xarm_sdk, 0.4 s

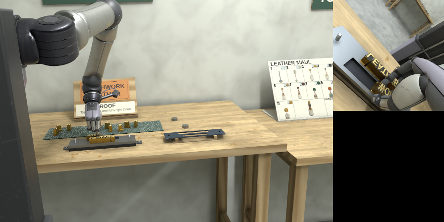R 379 -210 36, 0 -1 -100, -100 3 0, 13, tips 13 18 104, 14 49 105, 5 38 53, -8 36 47. Base. Camera -750 -312 435, 95 -12 -28, -14 -99 -3
arm.set_servo_cartesian([379.3, -210.3, 35.8, -179.9, -0.6, -91.9])
arm.set_gripper_position(142)
arm.move_thumb(13.3, 17.6, 104.3)
arm.move_index(14.1, 49.2, 105.0)
arm.move_middle(5.0, 38.2, 52.8)
arm.move_ring(-8.2, 35.7, 46.7)
base.move(0.0, 0.0, 0.0)

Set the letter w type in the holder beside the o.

arm.set_servo_cartesian([378.7, -211.1, 39.0, -179.8, -0.6, -92.0])
arm.set_gripper_position(138)
arm.move_thumb(12.3, 18.7, 104.3)
arm.move_index(13.7, 50.9, 105.5)
arm.move_middle(5.0, 38.2, 52.7)
arm.move_ring(-8.1, 35.7, 46.6)
